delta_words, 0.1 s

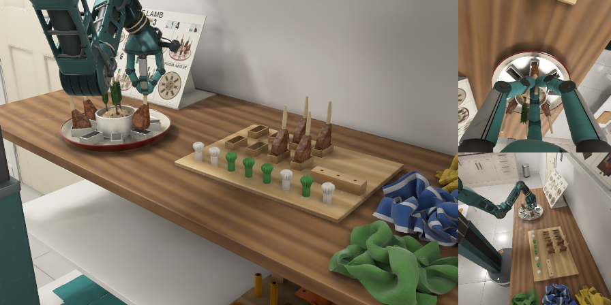R -215 408 1347, -2 100 -1, -84 -2 -54, 3, tips 0 -8 151, 9 5 151, -9 5 151. Base. Camera 1415, 0 40 92, 100 1 0

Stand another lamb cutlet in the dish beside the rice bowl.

R down 6 near 1 cw 1 open 10t500517489i475489482m525488481 B500500500
